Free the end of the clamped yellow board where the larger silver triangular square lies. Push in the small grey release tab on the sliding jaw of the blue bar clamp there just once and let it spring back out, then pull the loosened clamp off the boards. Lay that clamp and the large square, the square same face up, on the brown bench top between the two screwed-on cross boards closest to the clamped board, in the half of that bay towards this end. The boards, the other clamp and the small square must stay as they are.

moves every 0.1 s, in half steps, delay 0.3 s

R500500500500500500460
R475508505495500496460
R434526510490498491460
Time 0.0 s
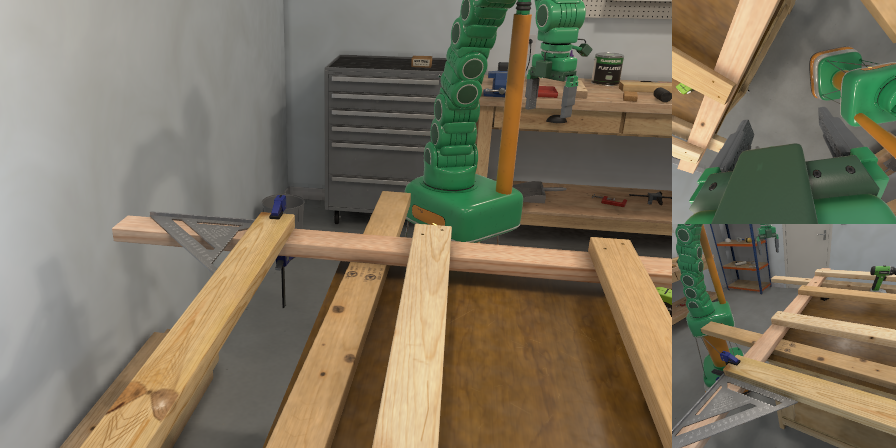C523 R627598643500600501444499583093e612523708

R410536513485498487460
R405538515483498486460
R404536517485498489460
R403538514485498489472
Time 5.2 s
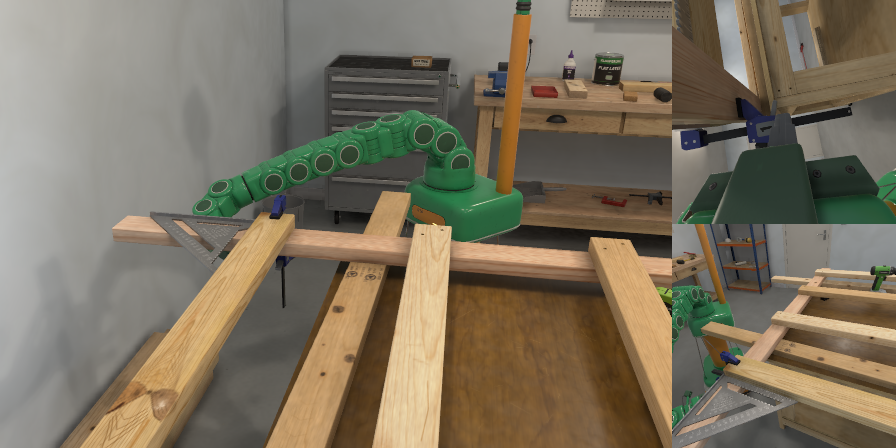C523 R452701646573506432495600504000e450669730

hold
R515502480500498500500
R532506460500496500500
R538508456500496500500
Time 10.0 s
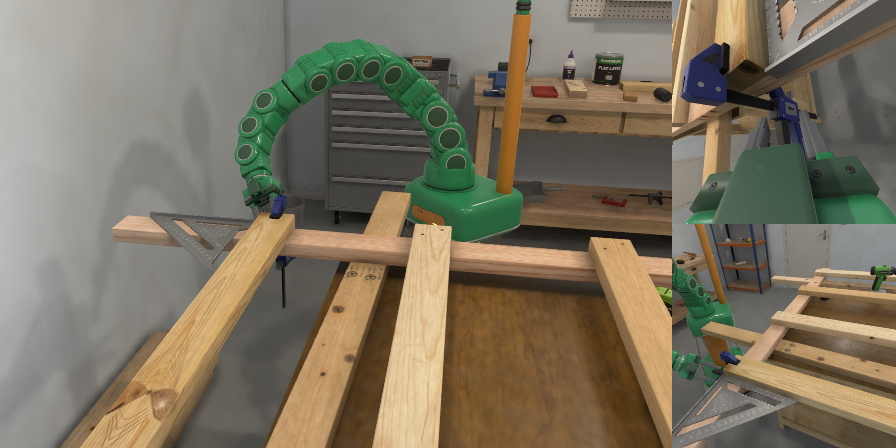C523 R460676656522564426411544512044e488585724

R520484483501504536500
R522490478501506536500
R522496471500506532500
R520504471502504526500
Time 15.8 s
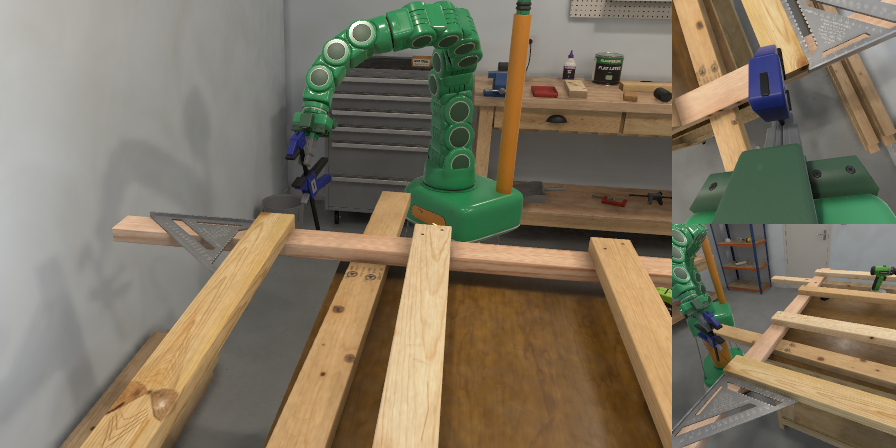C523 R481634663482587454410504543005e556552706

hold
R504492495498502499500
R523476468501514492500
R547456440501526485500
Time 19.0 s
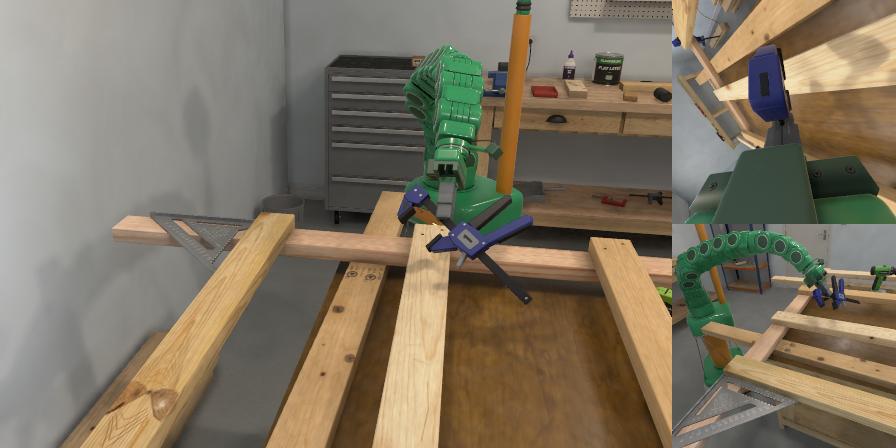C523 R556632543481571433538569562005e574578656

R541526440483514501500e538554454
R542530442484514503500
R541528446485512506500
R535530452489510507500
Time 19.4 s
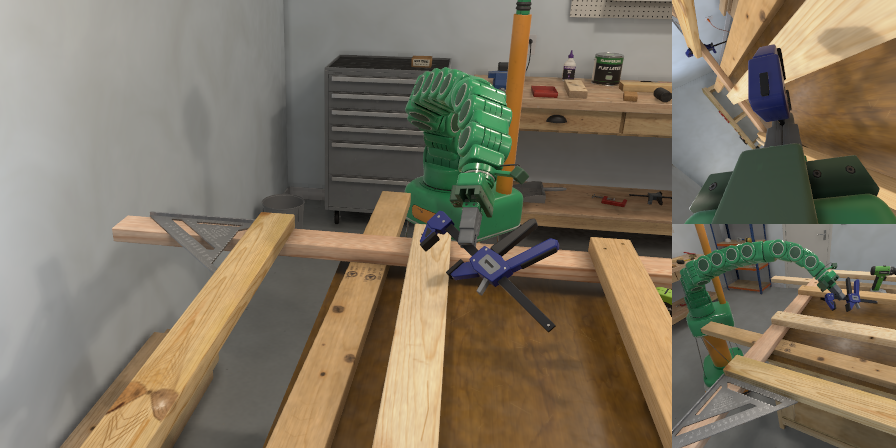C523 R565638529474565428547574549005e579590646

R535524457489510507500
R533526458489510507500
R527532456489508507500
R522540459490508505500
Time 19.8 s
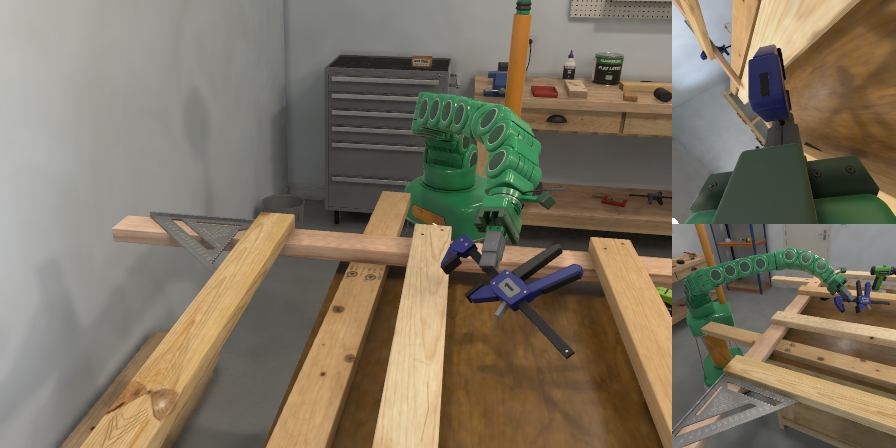C523 R572643520466558426548578540005e588606636

R514552463492506506500
R500572466496504505500
R488572471497502503500e512574477
R482578477e502566482
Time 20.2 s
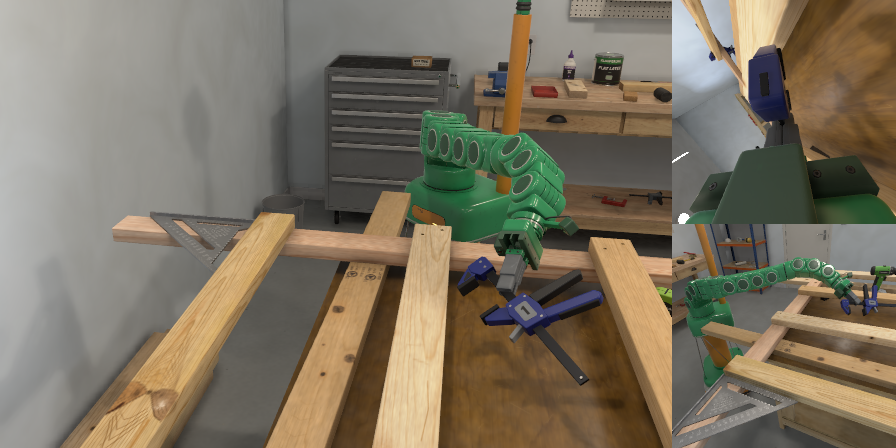C523 R578651511459552425547583531005e596625627

R478570484e494558487
R478558491e487550494
R480544496e486538498
R492520499e492520499
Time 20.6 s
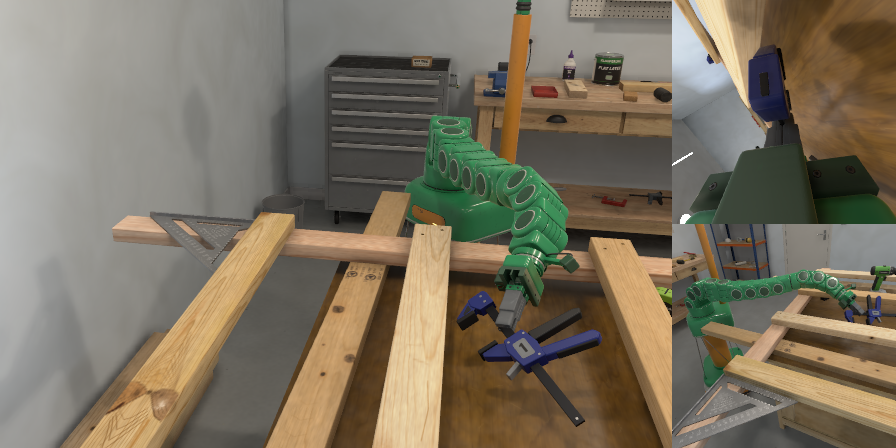C523 R575667505457550425546584529005e597638623

Re497506501
hold
hold
R500510500498500499508
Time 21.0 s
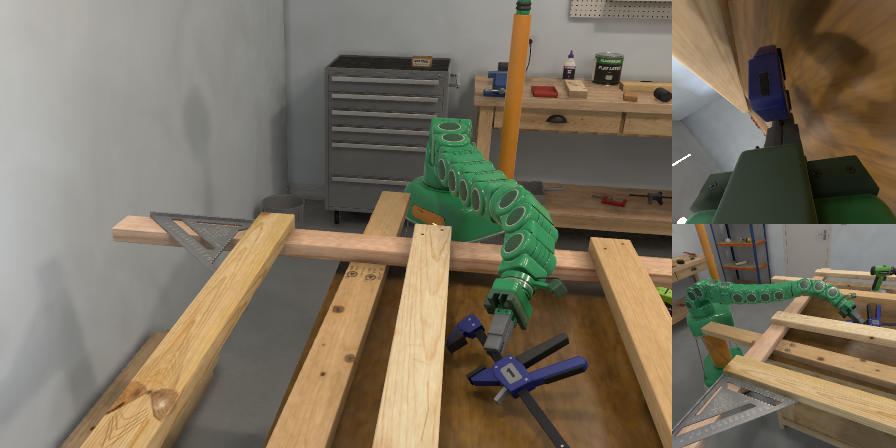C523 R572675504457550425546584530005e596643622

R502522501
R503522503e501526503
R504516506
R508516507
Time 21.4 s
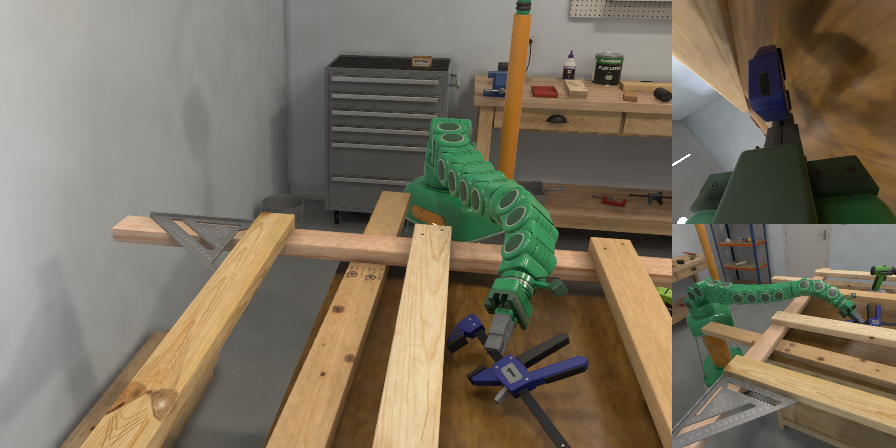C523 R573677504458550425546584529005e596646622

R509518505500500500500
R505514504502500501508
hold
R498502499501500498508
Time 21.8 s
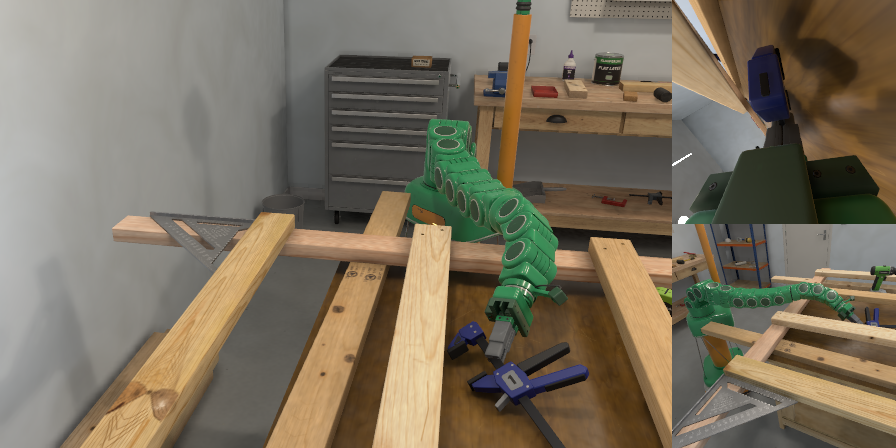C523 R574681505457549424546584528007e596652624

hold
hold
hold
R500498500
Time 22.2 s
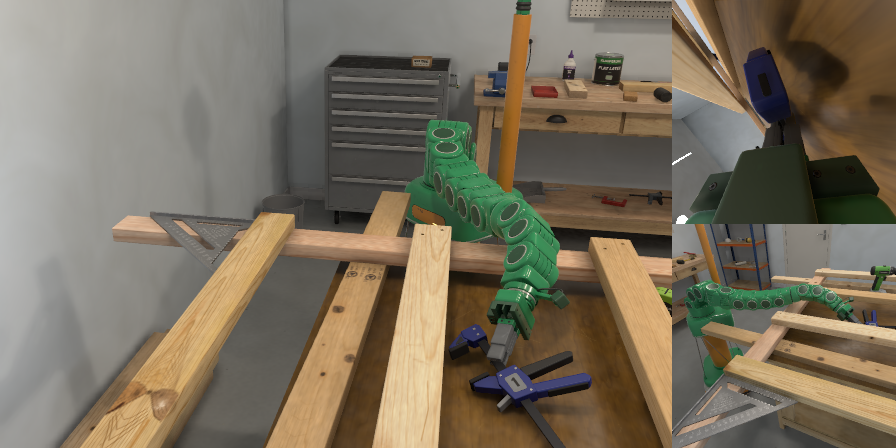C523 R575681505457549424546584529008e596653624

hold
R500498500500500500500
hold
hold
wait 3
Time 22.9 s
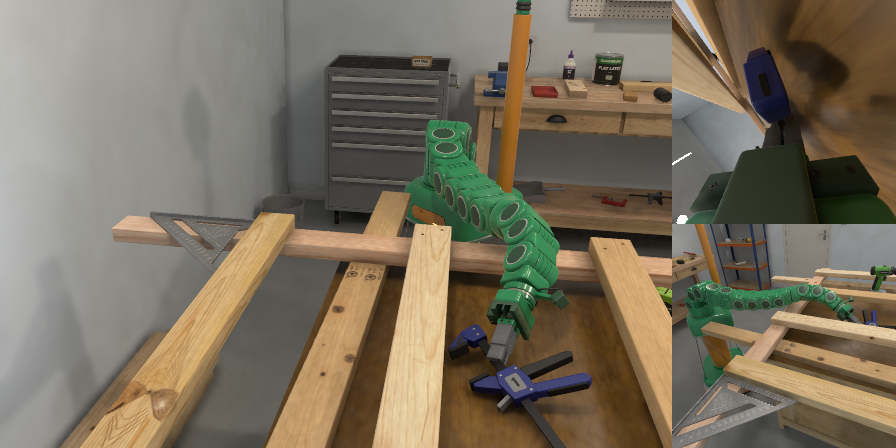C523 R575681505457549424545584529008e596653624

R500500500500500500526
hold
hold
hold
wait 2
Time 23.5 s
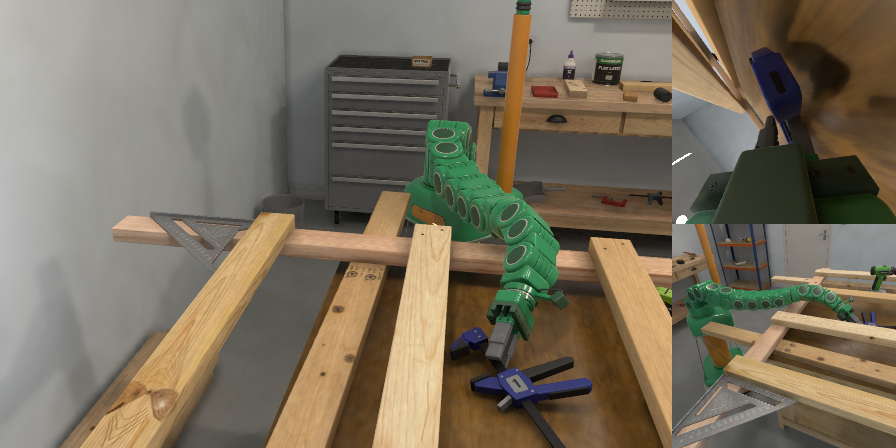C523 R574682505457549424545584529034e596653624

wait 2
R501498503503500499500
R508500515508500496500
R514500528511500493500
R515498532513500492500
R517494533513500494500e494464513
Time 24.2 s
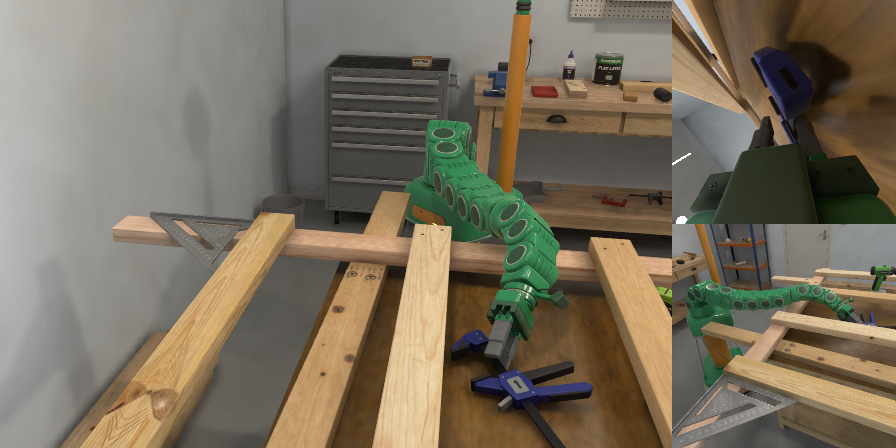C523 R575682507458551425547583531034e596652624

R520484536510500495500
R520476540508500496500
R522466543505500497500
R521460538
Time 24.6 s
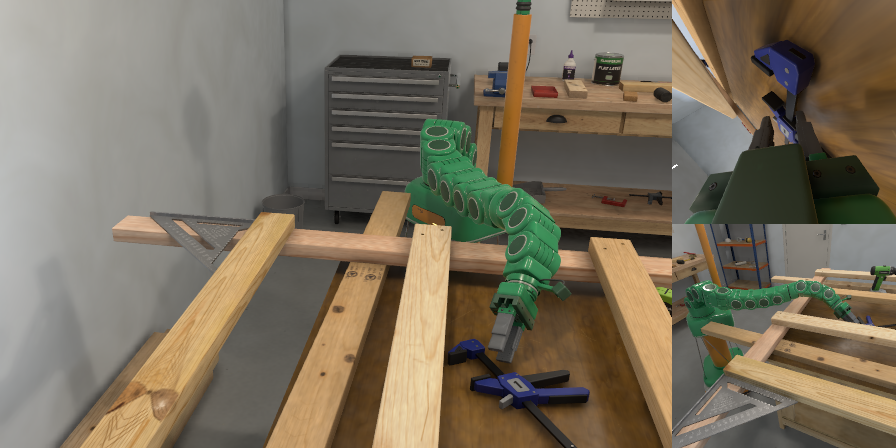C523 R579680514461559430550578537034e595646628

R511474525
hold
hold
hold
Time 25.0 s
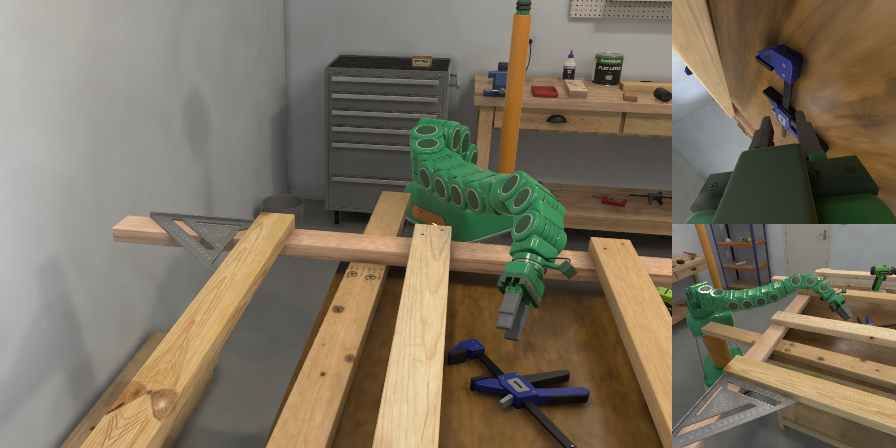C523 R583673522461561431551577539034e595644634

hold
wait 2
R500502500
hold
hold
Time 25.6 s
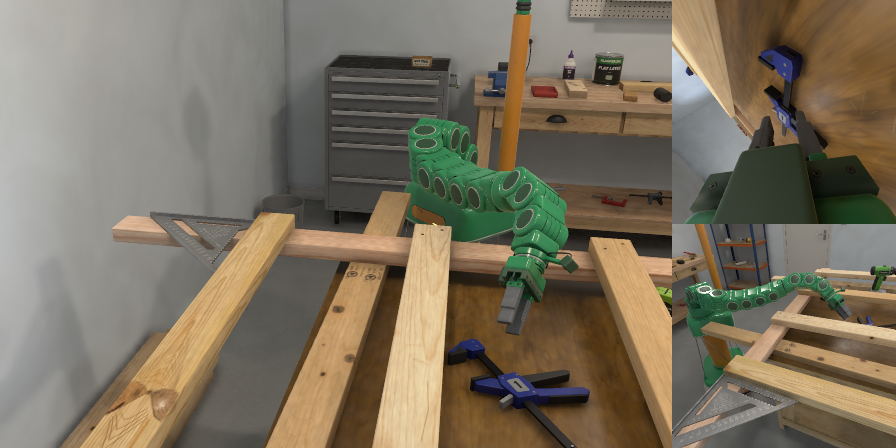C523 R583673522461561431551577539034e595644633

hold
R503498499e498484499
Re494474500
Re491472501
Re493474502
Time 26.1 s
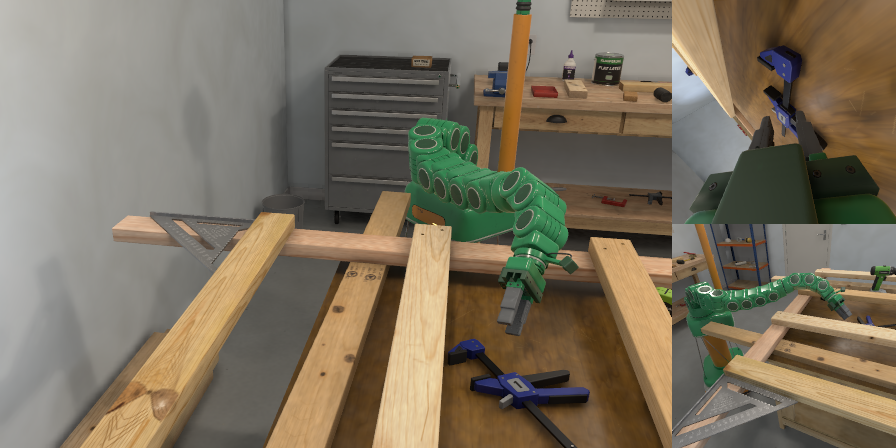C523 R584673521461561431551577539034e595642633

Re496472501
Re496470501
R500498500e496460501
Re500466500
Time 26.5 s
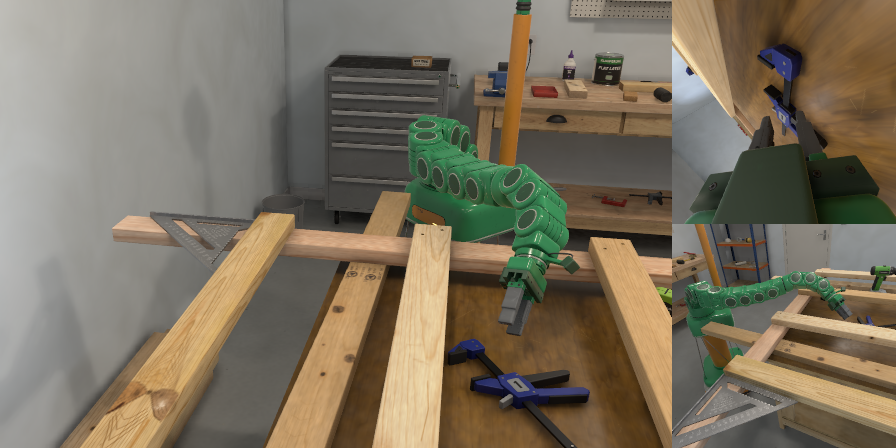C523 R584673521461561431551577539034e594638634

Re502470501
Re503470499
Re506472500
Re509470499
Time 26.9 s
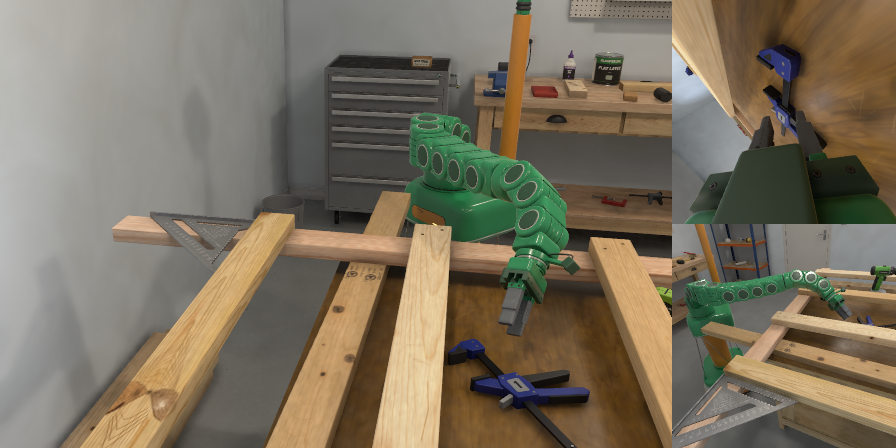C523 R584673521461561431551577539034e593630634

R502498501e509472499
Re513466498
Re513468498
Re513474498
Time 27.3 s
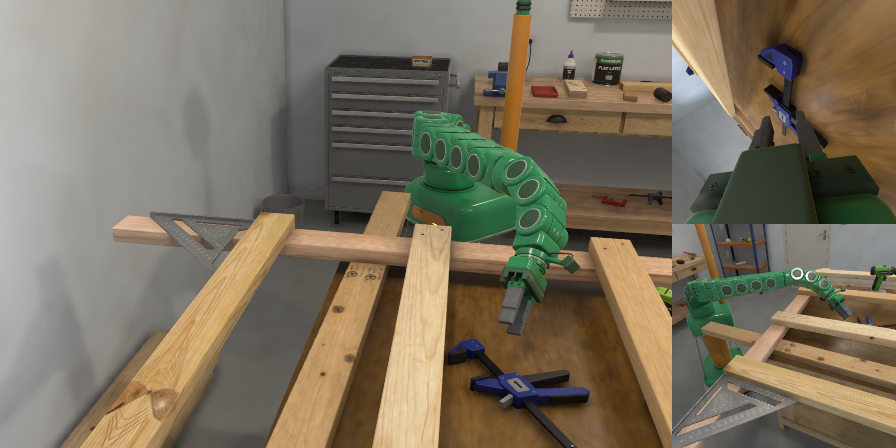C523 R584673521461561431551577539034e595624634

R500498500e513476498
Re514478496
Re514480496
Re511482497
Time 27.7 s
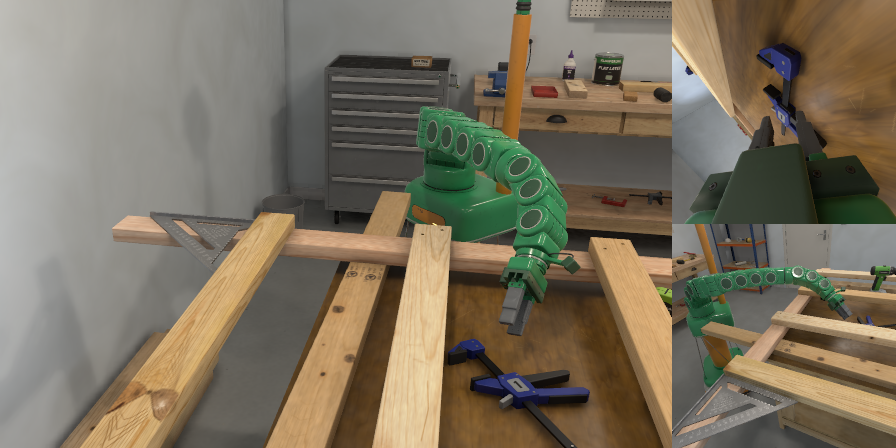C523 R583673521461561431551577539034e597618633

Re513484498
Re511486497
Re511486497
R494478511503498499500
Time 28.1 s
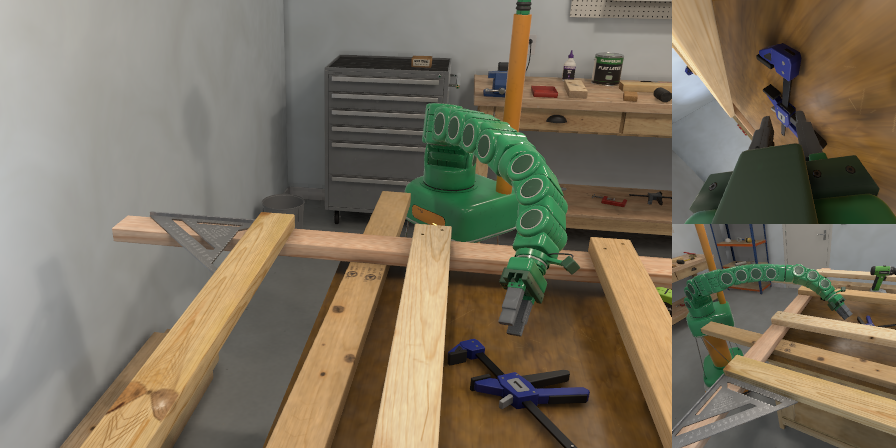C523 R583673521461561431551577539034e600614633

R486444525506494500500e487438525
R473422537508492501500e476424536
R469418543510490501500
R465420543511490499500
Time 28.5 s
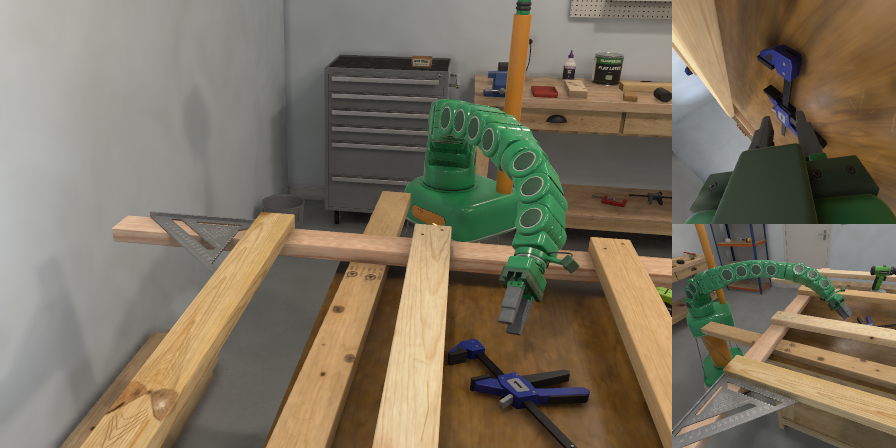C523 R583670523462562431551576540034e600606635

R455428546509492499500
R446446550509492499500
R431464549510492501500
R421480554510492501500
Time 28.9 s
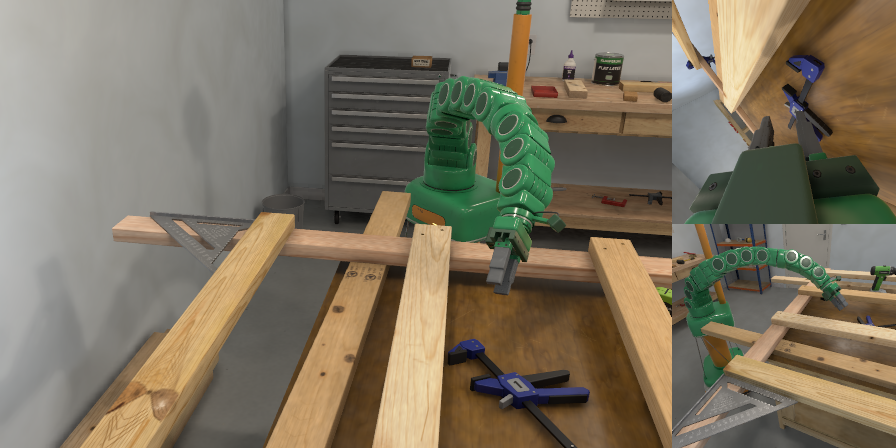C523 R574651534467567433547573550034e596586644

R415490554508492501500
R408494556508492501500
R408494556509492499500
R410500557509494499500
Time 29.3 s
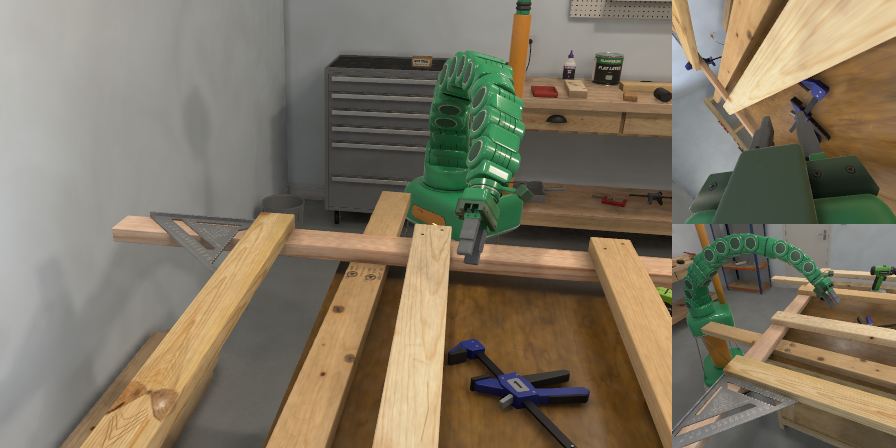C523 R560646544471571435544570557034e585573652

R408496556508494501500
R408496556508492501500
R408496556508492501500
R408496556508494501500
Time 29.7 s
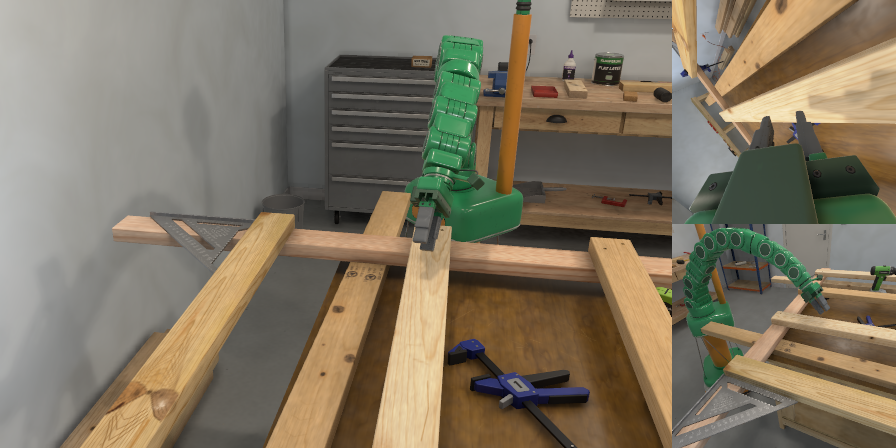C523 R540645556476574438541566563034e568566660

R407498558508494501500
R410500557510494501500
R411500559510494501500
R411498561508492501500
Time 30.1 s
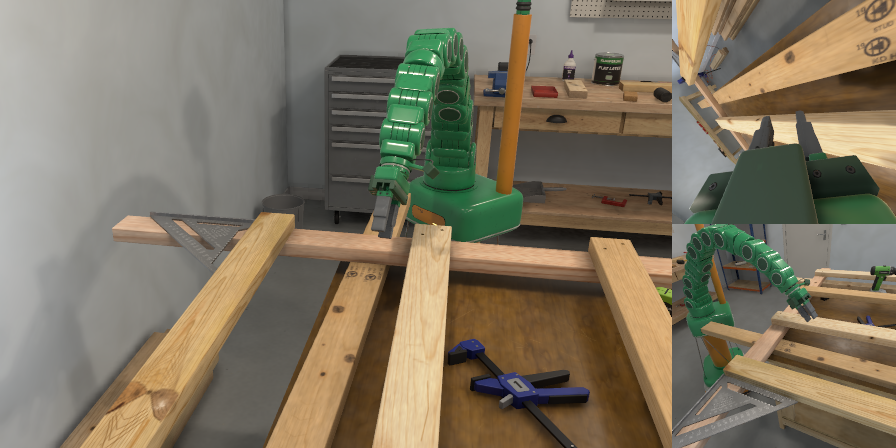C523 R517644571480578441537562569034e550563669

R414500564508492501500
R417504567508492501500
R417504567508492501500
R416502569508494501500
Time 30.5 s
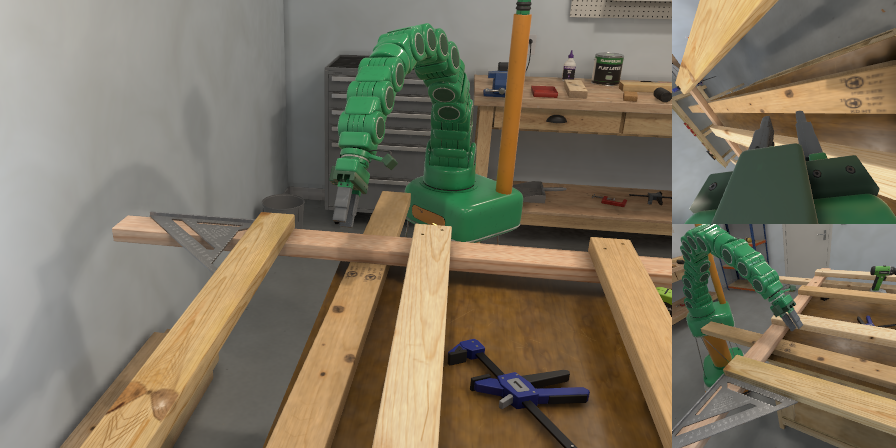C523 R500643582483581444533558575034e535563679

R416502571508494501500
R419500568508492501500
R419502568508492501500
R419504568510492501500e455520529
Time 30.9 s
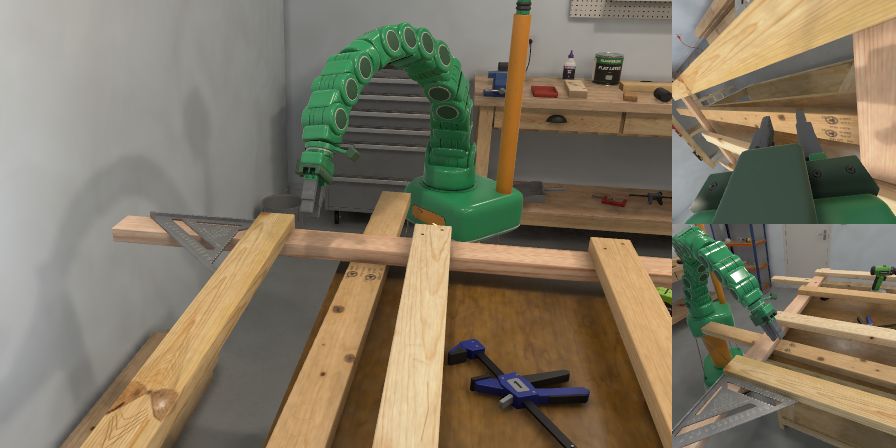C523 R481645598486584448528554580034e521564689

R416504569510494501500e456524526
R416504569508494501500
R421506567509492499500
R424508566508494501500
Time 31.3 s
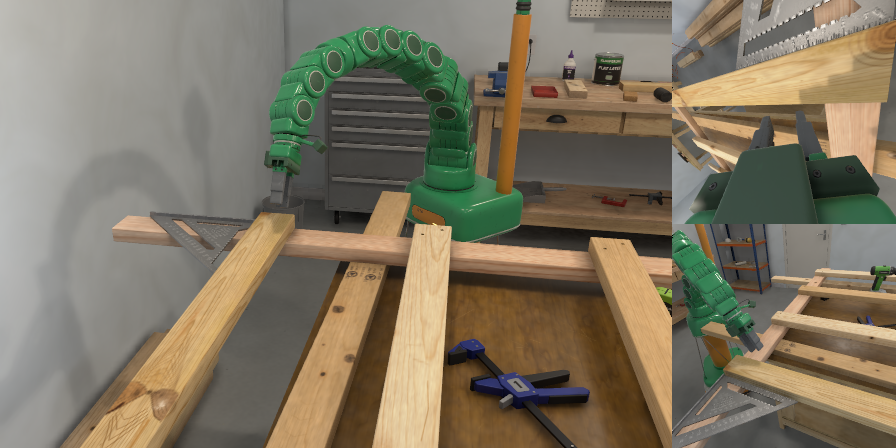C523 R461645615489588453522548585034e511568697

R430512559506496502500
R441524552506496500500
R447532546
R453536541
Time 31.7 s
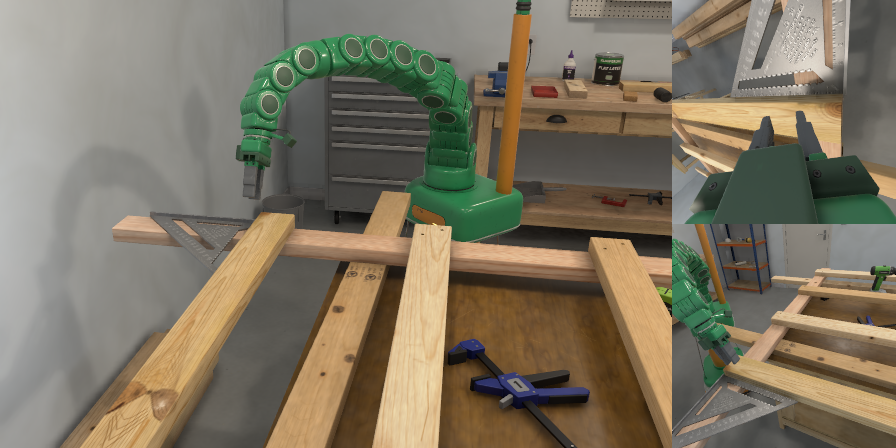C523 R446646628491590456518545588034e502573701

R457542541
R460544538
R460544538
R464536534e480534508
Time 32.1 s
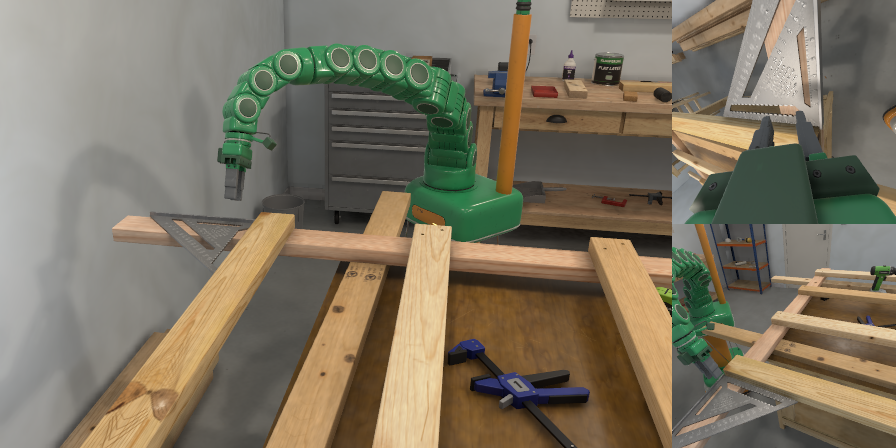C523 R435654638492590458517543589034e495581703

R479518518e491520503
Re500506500
hold
hold
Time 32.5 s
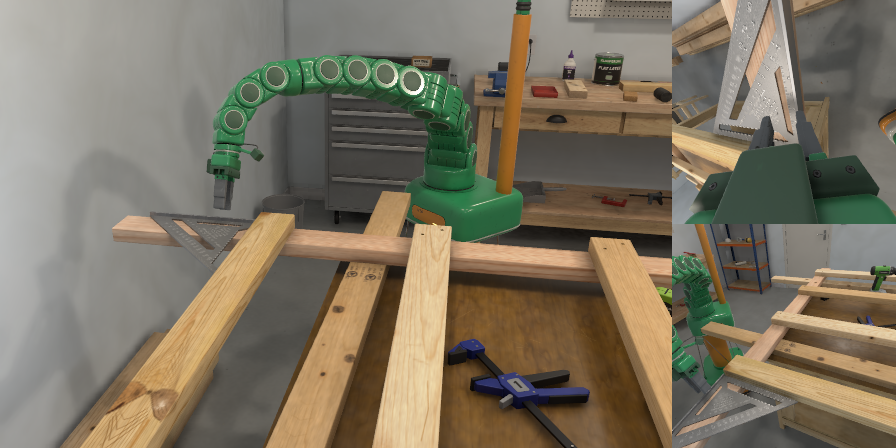C523 R427662645493591458517543589034e490587705

R503522499
R505542497
R503544499
R500534500
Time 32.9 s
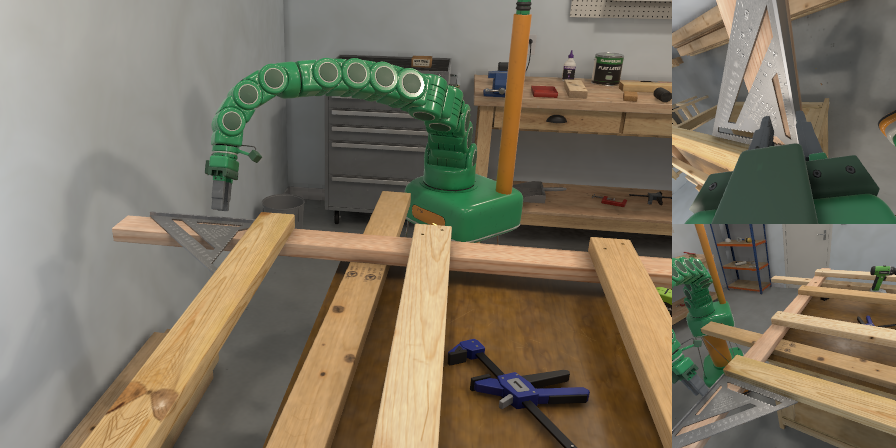C523 R427664645492591458517542589034e490588705

R501526503
R502518507
R503510518497500501500
R505504529493500502500
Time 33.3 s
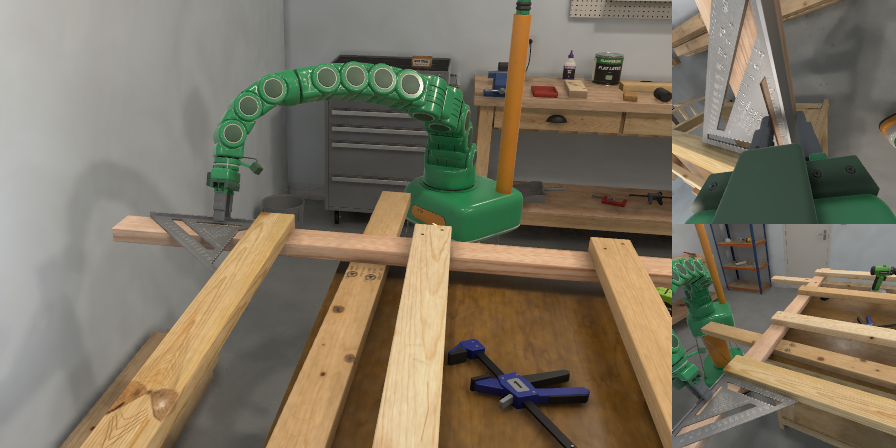C523 R427672645492591458517542589034e489592705

R505504535491500501500
R506506540491498501500
R508506539489500501500
R505504537489500501500
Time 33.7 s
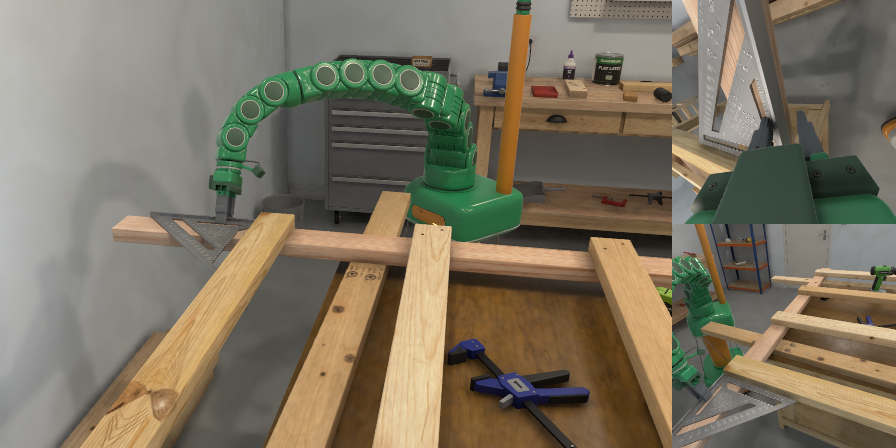C523 R428673650491588454516547587035e489590714

R504506520493500502500e492494537
R499510502497500501500e490498511
R498514493498500499500
R501516492498500499500
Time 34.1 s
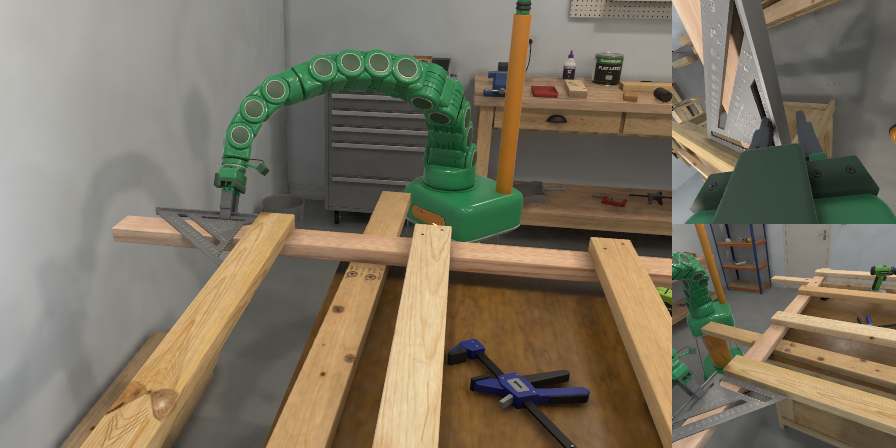C523 R429674656490584447515554583034e488589726

R501516492
R501516492498500499500
R500512494
hold
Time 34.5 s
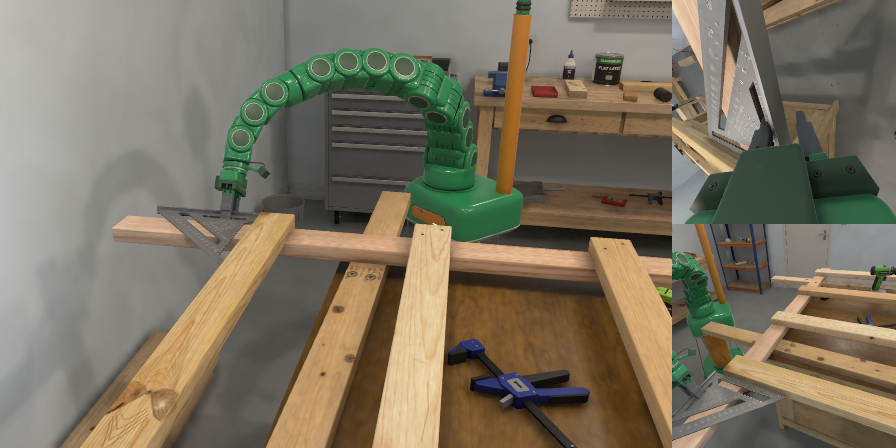C523 R429676655490583445515556582035e487591725

hold
hold
hold
R500504500502500501495
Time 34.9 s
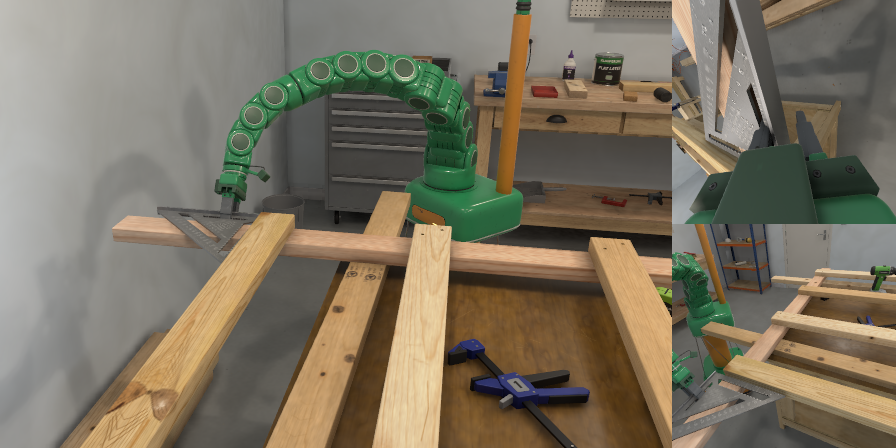C523 R429678654490583444515556581034e487592725

hold
R500504500500500500495
R500504500500500500495
hold
R501502498500500500495
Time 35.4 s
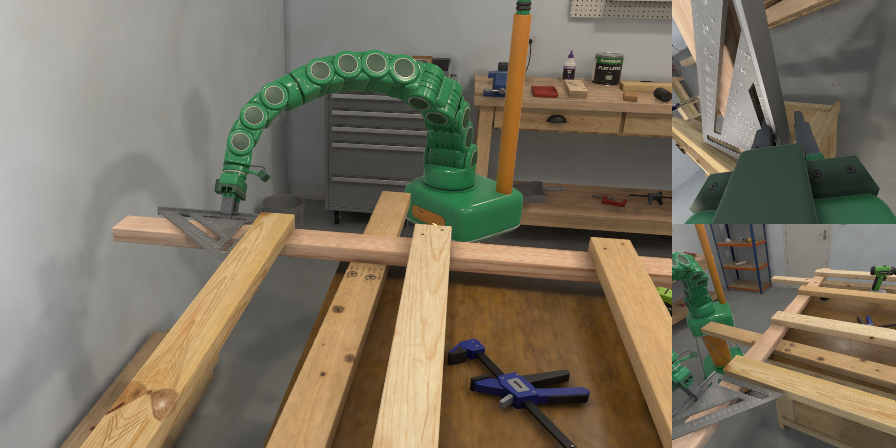C523 R429678654490583445515556581030e487592725

hold
R500502500502500501495
hold
R501504498500500500495
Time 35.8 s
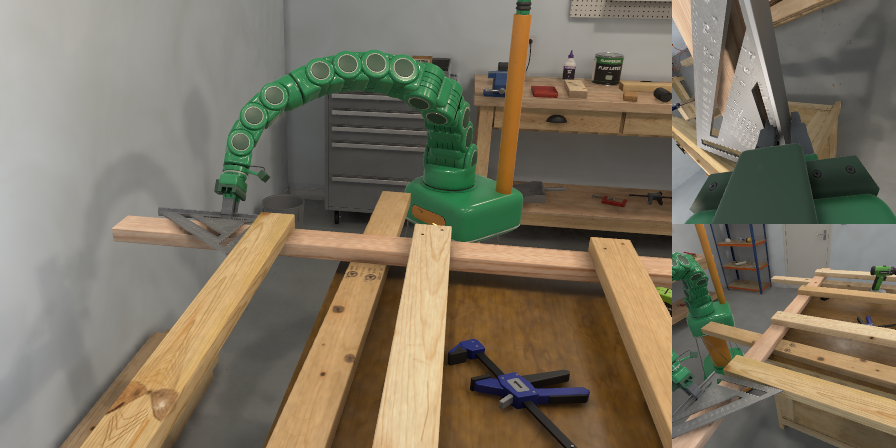C523 R429678654490582444515557581021e487592725

hold
hold
hold
hold
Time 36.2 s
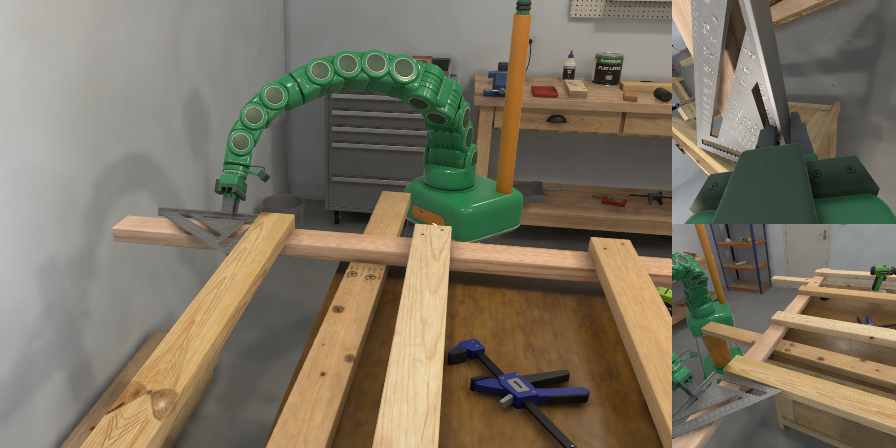C523 R429678654490582444515557581021e487592725

R499496497489500503500
R499486496478500503504e492506544
R497470497478500503500e494496544
R497452497482500503504e497484535
R496432494489500503500e501464523
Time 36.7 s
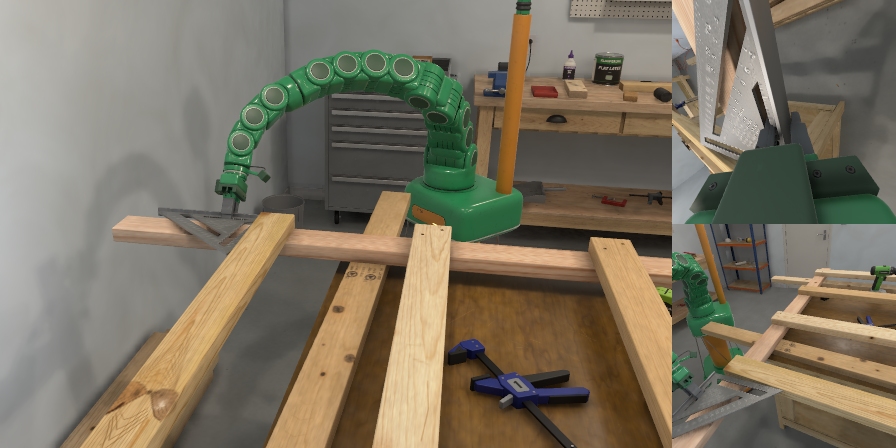C523 R429676653488577437514564575022e486593729

R498414493493500502500
R499406491
R499410491
R498446493
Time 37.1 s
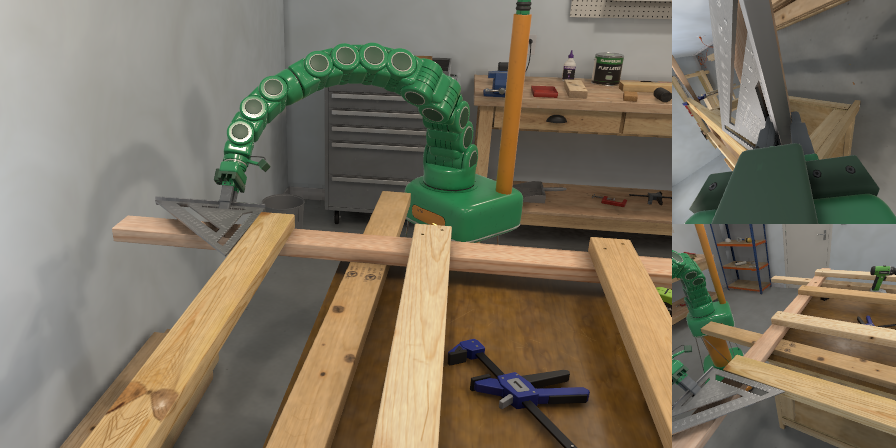C523 R428661652488573433513568572022e486585734

R497480497
hold
hold
R537492472
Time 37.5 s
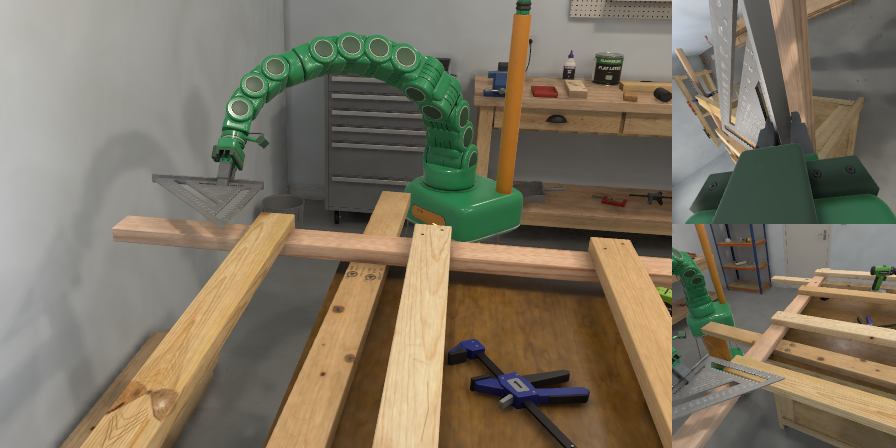C523 R428652651488573433513568572022e488578733

R573486444
R589484432
R584480435498498499500
R587484434
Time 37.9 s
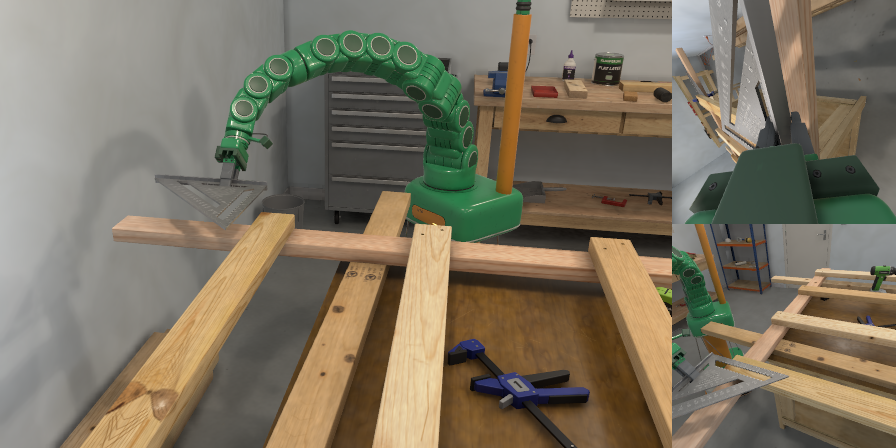C523 R438651643487573433514568572022e492575731

R585484433
R589486434498498499500
R586482436500498500500
R584482435
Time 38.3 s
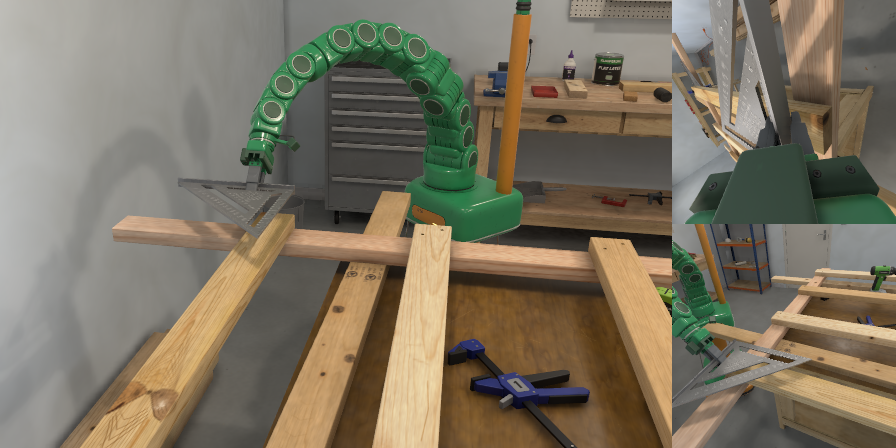C523 R454649630487574434514568572022e501568722

R587484434
R586484436
R587484440497500501500
R591488448
